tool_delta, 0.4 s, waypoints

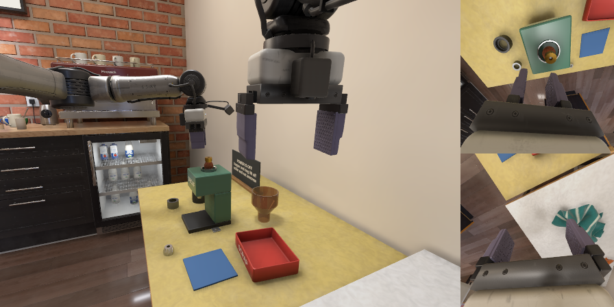R 72 51 272, 0 100 3, 98 -1 20, 94. L -95 125 673, 7 100 1, 2 1 -100, 35. Camera 375, 0 23 97, 100 -1 0

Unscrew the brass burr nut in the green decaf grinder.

R500500500 L528520531499493519465
